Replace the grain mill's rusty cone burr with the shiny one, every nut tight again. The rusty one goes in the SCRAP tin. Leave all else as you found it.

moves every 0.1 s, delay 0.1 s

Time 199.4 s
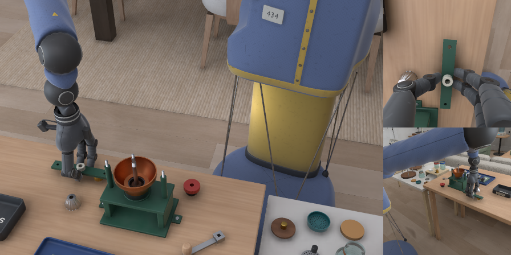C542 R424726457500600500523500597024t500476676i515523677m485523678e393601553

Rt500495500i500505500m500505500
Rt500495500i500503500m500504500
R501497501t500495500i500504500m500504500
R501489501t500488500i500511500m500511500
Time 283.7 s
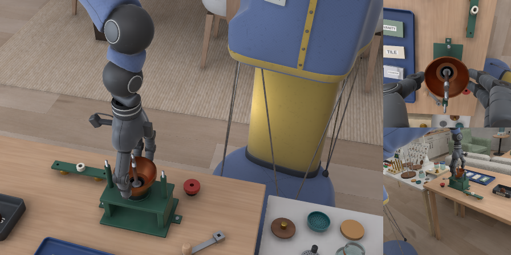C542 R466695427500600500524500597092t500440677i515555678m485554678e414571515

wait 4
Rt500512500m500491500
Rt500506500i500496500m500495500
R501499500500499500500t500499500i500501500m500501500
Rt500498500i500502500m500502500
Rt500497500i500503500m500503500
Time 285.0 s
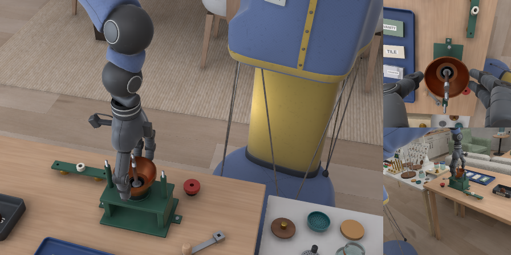C542 R466696426500600500523500597107t500433677i515562678m485562679e414572515

hold
hold
R502489501
R502479501
R502473500
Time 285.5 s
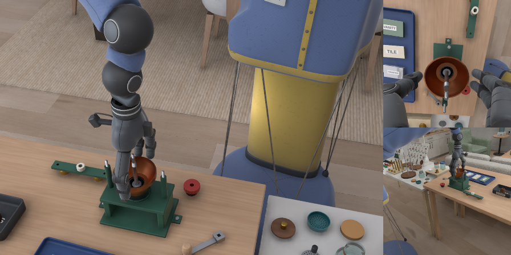C542 R466693427500600500523500597111t500432677i515566678m485566678e415570516

R501472500
R501471500
R501470500e506485505
R500470502
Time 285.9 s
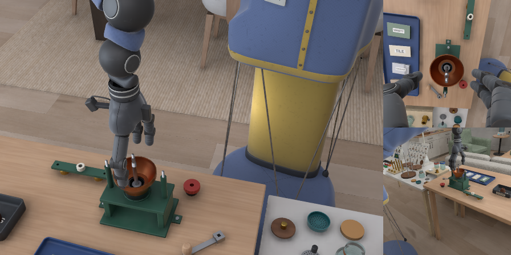C542 R466683426500600499523501597111t500432677i515566678m485566678e415566518

R497470504t500508500i500497500m500497500
R489478510t500516500i500489500m500489500
R481488515i500489500m500489500
R471498523t500508500i500489500m500489500e485503526
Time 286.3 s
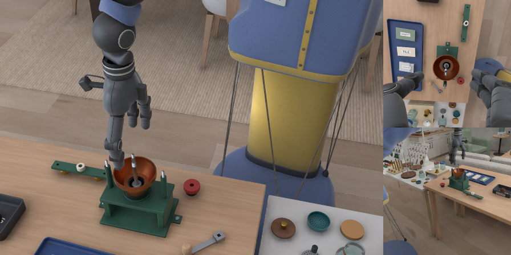C542 R463671428500600499523501597102t500439677i515563678m485563678e416560524

R463503527i500489500m500489500
R461508529t500501500i500488500m500488500
R461514530t500504500i500488500m500488500
R463521528501501501500t500509500i500488500m500488500e481517529
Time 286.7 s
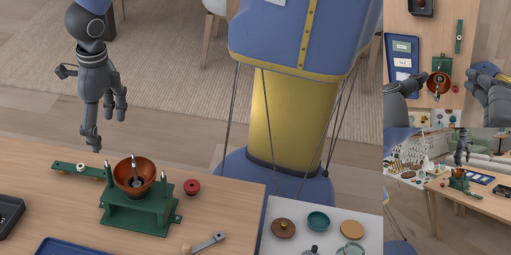C542 R446674441501600499523500597078t500447677i515547678m485547678e405565542

R467527525t500511500i500488500m500488500e483518524
R474535521t500512500i500488500m500488500e484522518
R479542517t500512500i500494500m500494500e485526512
R482546514t500512500i500494500m500494500e486528508
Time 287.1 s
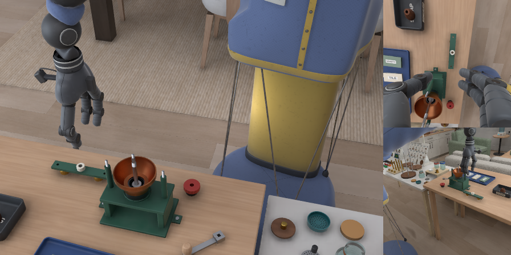C542 R432688451500600500524500597052t500459677i515533678m485533678e398573550

R485546512t500502499i500497499m500497499e488527506
R488542511t500505499i500492499m500492499e490525504
R490537510t500502500i500498500m500498500e491523504
R494527505t500508499i500496499m500496499e491524503
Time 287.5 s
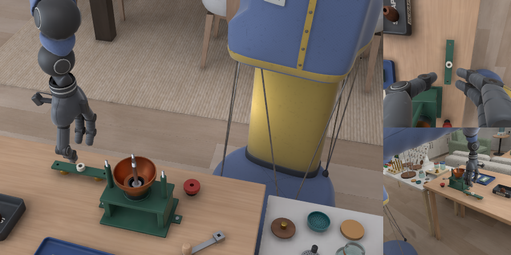C542 R425707456500600501524499597038t500467676i515527678m485528678e394583552

R498519503t500502500i500502500m500502500e491527503
R500509501
R501502501t500499501m500502501
hold
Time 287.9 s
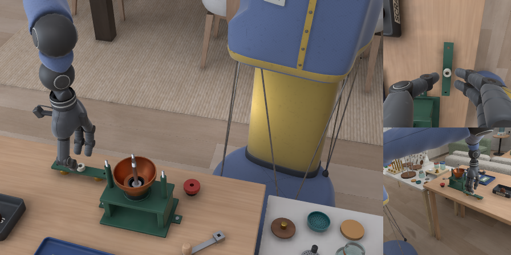C542 R424715457500600501524499597034t500471676i515527677m485528677e392590552

hold
hold
hold
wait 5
R501507501
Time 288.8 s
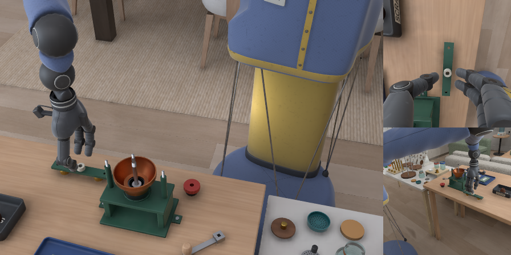C542 R424715457500600500524500597036t500470677i515528678m485529678e392590552

R501515501
R501519501
R501518500
R501515500499500500500
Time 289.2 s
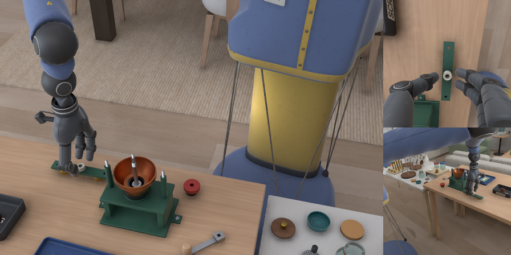C542 R424721457500600501524499597036t500470677i515528678m485529678e391593551

R501511500e496515501
R501505501
hold
hold
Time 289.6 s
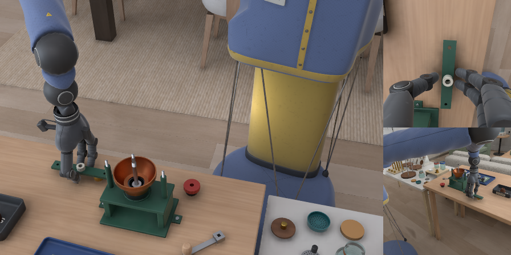C542 R423726457500600500524500597036t500470677i515528678m485529678e390597550

R502498500t500505500i500497501m500495500
Ri500490501
Rt500505500m500494500
Rt500505500i500494500m500494500
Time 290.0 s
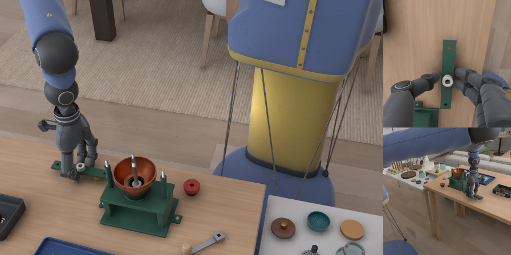C542 R424726457500600500524500597030t500473677i515526678m485526678e390597550

Rt500505500i500500499m500494500
Rt500504498i500495498m500497499
Rt500511496i500489496m500493497
Rt500517492i500483494m500487494
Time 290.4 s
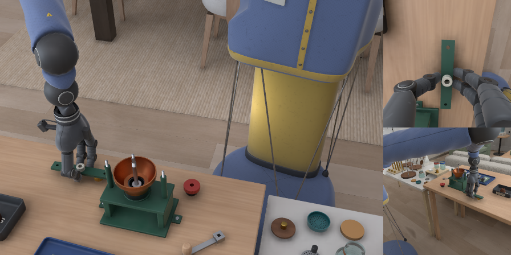C542 R424726457500600500524500597021t500476677i515520678m485521678e390597550

Rt500519492
Rt500519492i500484494m500487495
hold
Rm500486495
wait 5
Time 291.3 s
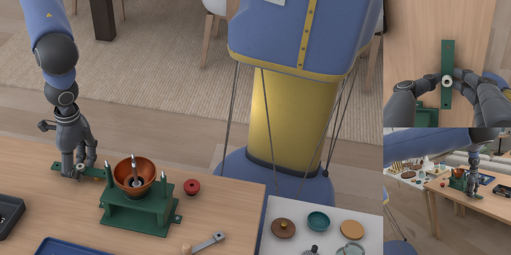C542 R424727457500600500524500597020t500477676i515520678m485521678e390597550

R501486500
R502473500
R505460497
R509452496e505480501
